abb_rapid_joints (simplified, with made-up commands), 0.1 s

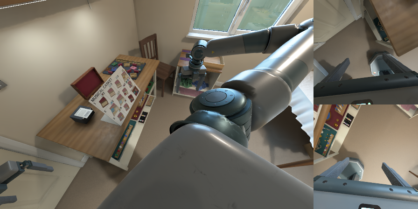R joints 59 113 -76 129 -90 72 -119, 272 -581 278, 0 0 -100, -68 -73 0, 128. L joints 114 -23 147 115 85 40 103, 530 288 189, 0 0 -100, 0 -100 0, 128. Torso joints 852. Base. Head -50 52. Camera 103 -60 770, 39 -47 -79, -77 -64 0
T_ROB_R: MoveAbsJ [59.5,112.9,-76.0,129.5,-90.5,71.7,-119.1], v10, fine, tool0;
T_ROB_R: g_MoveTo 128.0;
T_ROB_L: MoveAbsJ [114.1,-23.4,146.7,114.6,84.7,39.9,102.9], v10, fine, tool0;
T_ROB_L: g_MoveTo 128.0;
Set_torso [852.3];
Set_base [0.0,0.0,0.0];
Set_head [-49.9,52.0];

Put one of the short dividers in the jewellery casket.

T_ROB_R: MoveAbsJ [59.4,112.8,-76.1,129.3,-90.4,71.7,-119.2], v150, fine, tool0;
T_ROB_L: MoveAbsJ [114.1,-23.6,146.7,114.5,84.6,39.9,103.0], v80, fine, tool0;
Set_base [-0.4,-28.8,2.1];
